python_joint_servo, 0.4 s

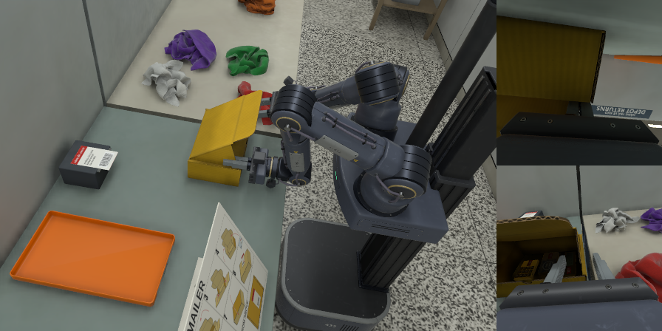R joints -69 81 -59 137 12 -56 48, 484 -123 123, 93 -2 -36, -2 -100 0, 52. L joints -10 70 -2 124 10 -102 166, 525 109 97, 100 1 -4, -1 100 -3, 2. Torso joints 541. Base. Camera 451 915 958, 1 -68 -73, -98 -13 11
right.servo_j([-1.211, 1.413, -1.023, 2.392, 0.212, -0.976, 0.834])
right.gripper.move(0.052)
left.servo_j([-0.171, 1.230, -0.036, 2.158, 0.182, -1.779, 2.895])
left.gripper.move(0.002)
torso.move(0.541)
base.move(0.000, 0.000, 0.000)

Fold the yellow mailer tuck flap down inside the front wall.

right.servo_j([-1.196, 1.274, -1.280, 2.497, -0.235, -1.040, 0.696])
left.servo_j([-0.169, 1.237, -0.037, 2.154, 0.181, -1.786, 2.897])
left.gripper.move(0.000)
torso.move(0.543)
